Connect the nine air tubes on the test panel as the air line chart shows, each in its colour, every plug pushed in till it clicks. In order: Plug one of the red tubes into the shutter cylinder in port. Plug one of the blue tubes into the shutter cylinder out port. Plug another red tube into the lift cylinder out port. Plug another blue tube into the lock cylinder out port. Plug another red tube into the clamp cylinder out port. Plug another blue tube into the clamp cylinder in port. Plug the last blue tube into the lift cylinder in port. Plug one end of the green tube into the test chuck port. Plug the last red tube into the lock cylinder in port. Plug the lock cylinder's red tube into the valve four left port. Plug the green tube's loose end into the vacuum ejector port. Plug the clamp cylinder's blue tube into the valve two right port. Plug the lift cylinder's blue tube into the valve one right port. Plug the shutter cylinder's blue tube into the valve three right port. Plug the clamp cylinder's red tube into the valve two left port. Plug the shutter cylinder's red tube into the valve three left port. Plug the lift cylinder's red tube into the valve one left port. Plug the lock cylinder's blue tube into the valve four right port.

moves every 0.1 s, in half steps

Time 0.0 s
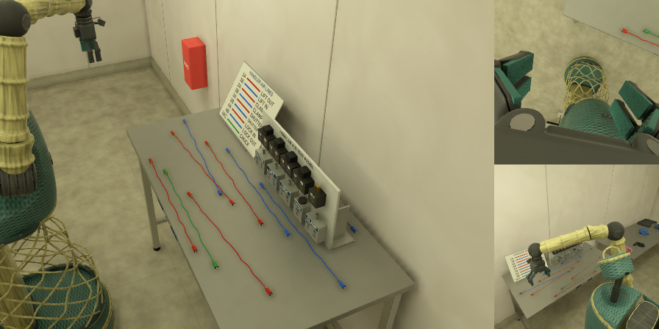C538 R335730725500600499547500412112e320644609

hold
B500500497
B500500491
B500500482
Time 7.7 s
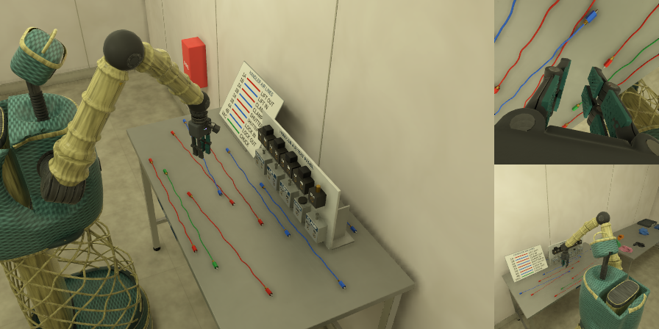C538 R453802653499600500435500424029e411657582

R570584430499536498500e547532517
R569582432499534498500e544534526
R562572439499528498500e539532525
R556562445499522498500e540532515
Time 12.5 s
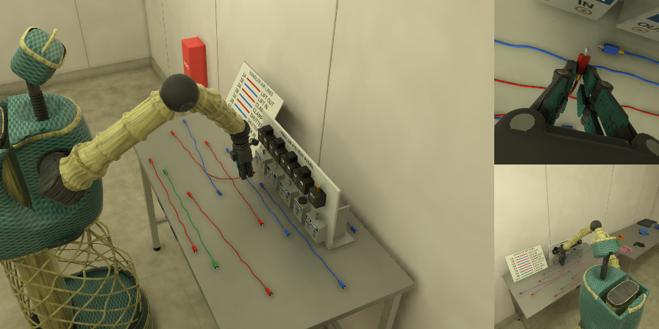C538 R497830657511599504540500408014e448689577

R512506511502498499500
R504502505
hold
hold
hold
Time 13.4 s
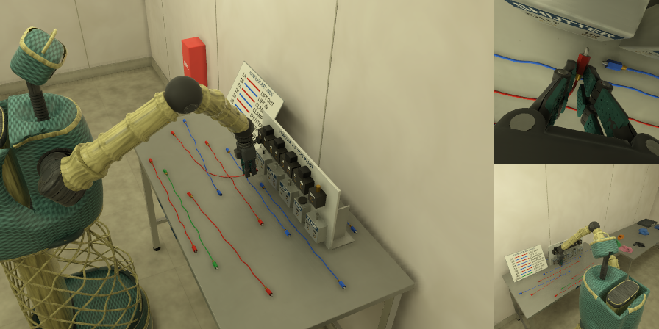C538 R500831662511599505540500408014e450692581

R513500508499500498500e508510504
R513498507
R511496507
R508496506
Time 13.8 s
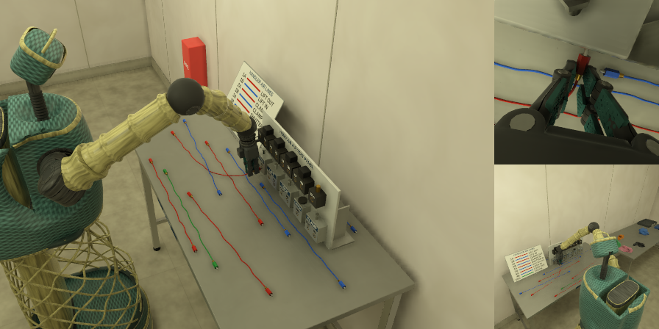C538 R503831663511599504540500409014e452694581

R509494503
R514492504
R517492507
R519494507
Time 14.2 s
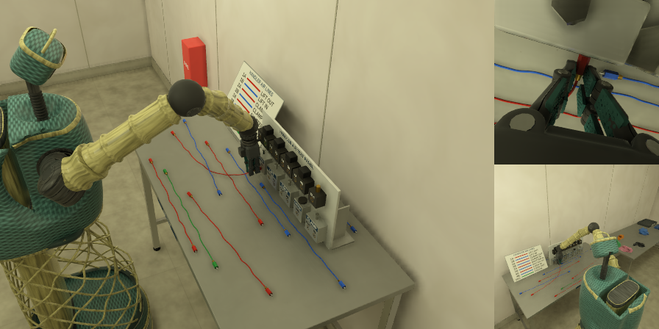C538 R504830664510599504541500409014e453695581

R516496505
hold
R504498501
R499498498
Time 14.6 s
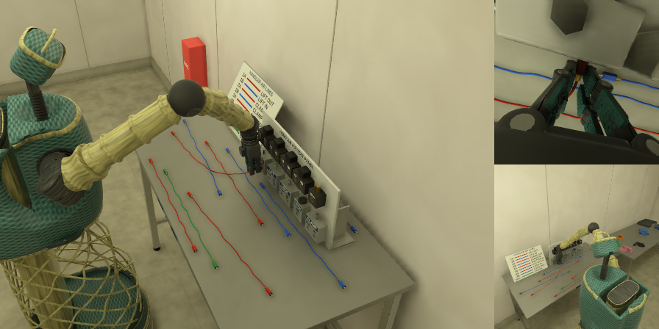C538 R505830664510599504541500409013e453695581

R497498497
hold
hold
R498498501500500500500
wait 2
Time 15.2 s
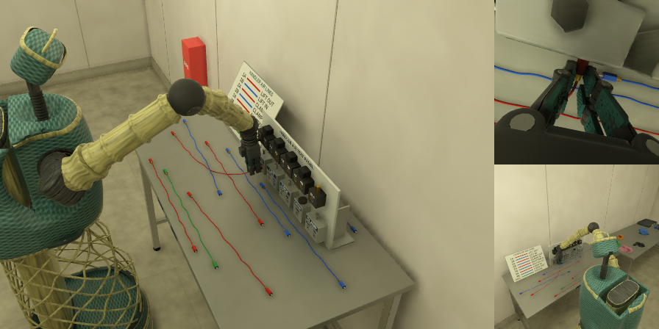C538 R505830664511599505541500409013e452695582

hold
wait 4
R498498501500500500515
hold
hold
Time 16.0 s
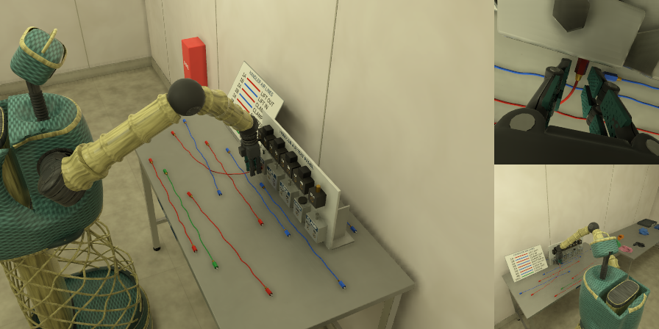C538 R504830664511599505541500409029e452695582

R500500500
R497496499
R485476492500502500500
R469456476500504500500
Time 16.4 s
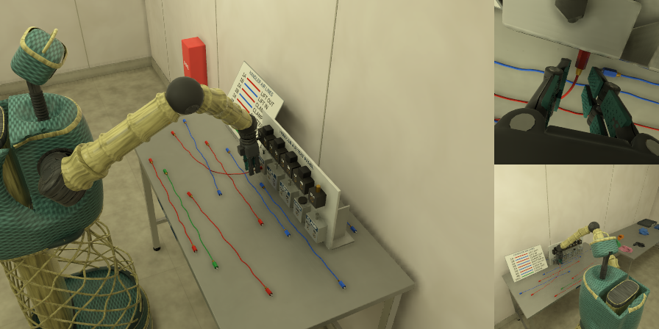C538 R502826663511599505540500408029e451693581

R452448446500514500500
R446454414501526502500e451432444
R463470390499536503500e458446432
R491486377499540504500e470464432
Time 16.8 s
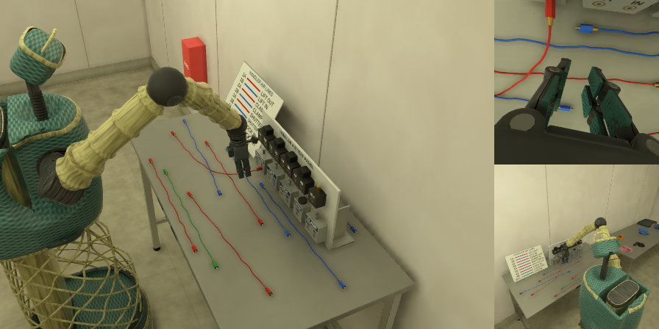C538 R494818643512599502520500402029e441679570

R522498376500540506500e485484433
R543502377497540505500e496498434
R555506380497538505500e504510438
R559508381499538504500e506512439
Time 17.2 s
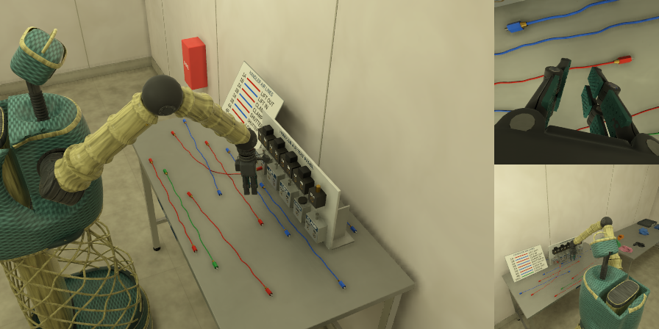C538 R503819617508600500491500400029e439678555

R560506383499538503500e505514442
R560504383499538503500e505516444
R560506383499538503500e504518446
R560506385501538502500e505520450
